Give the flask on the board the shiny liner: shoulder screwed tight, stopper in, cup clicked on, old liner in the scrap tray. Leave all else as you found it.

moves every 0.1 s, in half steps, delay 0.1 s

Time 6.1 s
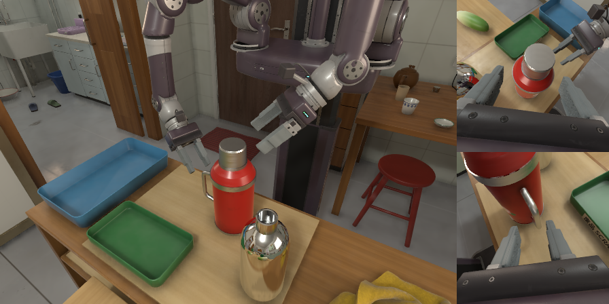C536 R478621406545567441420500440042e462514449 L515580384425567497496500600090e570475400

hold
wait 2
L503496503
hold
L502498501
hold
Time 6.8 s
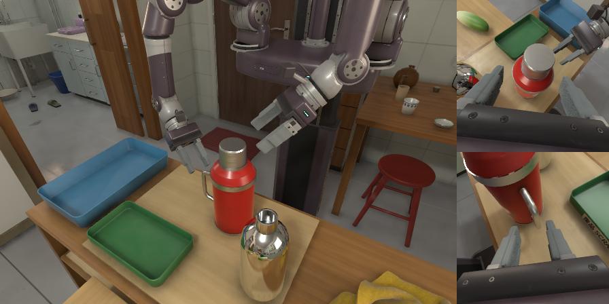C536 R478621406545567441420500440042e462514449 L515580384425567497496500600090e570475400

R503502499 L495504503
R503512492 L481510506
R503524484 L463520509
R508536477 L444532511
R514540471 L435540510
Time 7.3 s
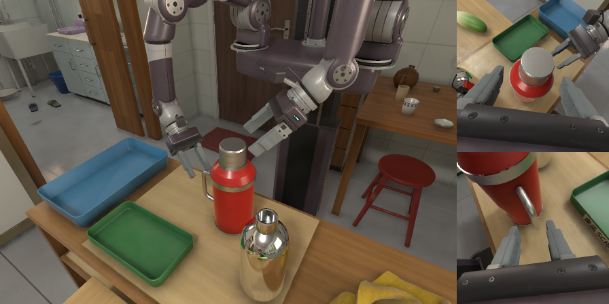C536 R479626402545567441420501440042e463519447 L508584385426567497496500600090e563479400

R521540469 L441544506
R521532473497500501500 L453540501
R519522481 L466530501
R515512488 L480518502
hold
